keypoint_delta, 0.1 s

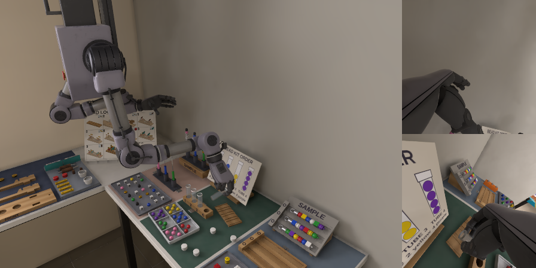R 74 704 997, -8 98 16, 59 18 -79, 16, tips 15 32 124, 22 63 125, 5 63 125, -12 42 57, -27 39 53. L -196 456 1387, 75 22 -62, -65 37 -66, 96, tips 15 12 123, 26 -105 124, 5 -106 125, -16 -106 121, -40 -102 103. Base. Camera 1560, -1 41 91, 100 3 0

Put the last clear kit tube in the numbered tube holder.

R486488475515492523502490552t502515496i499492498m500494498r500501499l500501499 L500500500500500500500500500t500500500r500500500 B500500500
